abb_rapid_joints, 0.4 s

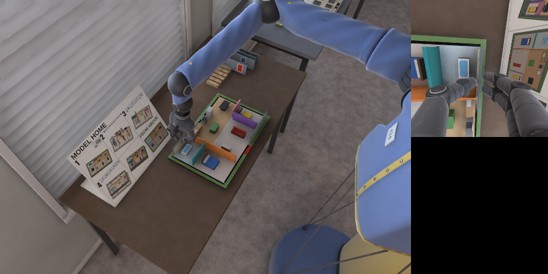R joints 87 31 -108 89 -72 -9 165, 834 -188 80, 9 -7 -99, 95 -29 11, 12, tips 0 -18 176, 15 17 178, -15 17 178. Torso joints 810. Base. Camera 526 592 1285, 14 -55 -82, -97 -26 1
MoveAbsJ [87.3,30.8,-107.6,89.0,-71.7,-8.8,165.3], vmax, fine, tool0;
g_MoveTo 11.8;
Set_thumb [0.0,-17.8,176.3];
Set_index [15.2,16.6,178.1];
Set_middle [-15.2,16.5,178.0];
Set_torso [809.7];
Set_base [0.0,0.0,0.0];

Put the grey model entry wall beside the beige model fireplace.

MoveAbsJ [89.2,33.6,-106.9,91.3,-72.8,-7.8,160.7], vmax, fine, tool0;
g_MoveTo 13.2;
Set_thumb [0.0,-18.2,176.4];
Set_index [15.2,17.1,178.2];
Set_middle [-15.2,16.9,178.1];
